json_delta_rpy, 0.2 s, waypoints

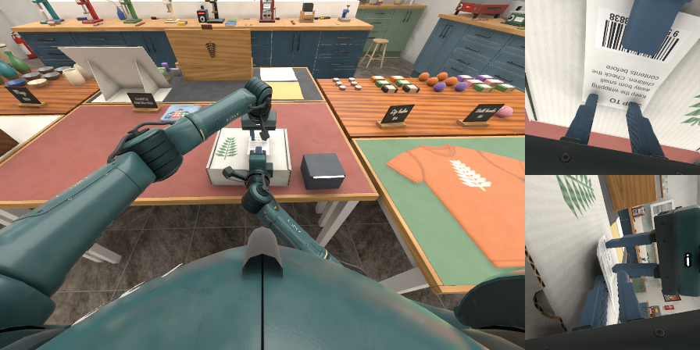R 558 13 104, 99 -1 -14, 14 -2 99, 13. L 651 12 100, 34 0 -94, 1 100 0, 36. Base. Head 0 49. Camera 107 0 502, 66 0 -75, 0 -100 0

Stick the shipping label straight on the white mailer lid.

{"right": {"position": {"x": -10.0, "y": 1.0, "z": 1.0}}, "left": {"position": {"x": 0.1, "y": 0.1, "z": -5.0}, "rotation": {"roll": 0.2, "pitch": 0.2, "yaw": 0.0}}, "base": {"forward": 0.1, "left": 0.0, "turn_left": 0.0}}
